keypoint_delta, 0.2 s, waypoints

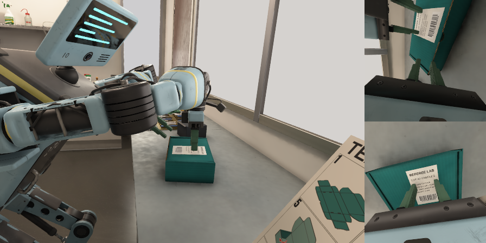R 53 259 697, 3 100 -1, 1 -1 -100, 44. L -48 246 785, 80 59 0, -59 80 -1, 25. Base. Camera 351, 1 25 97, 100 -5 0

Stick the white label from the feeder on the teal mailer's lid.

R499511499499500500499500500 L516477541465531499495515500 B500500500
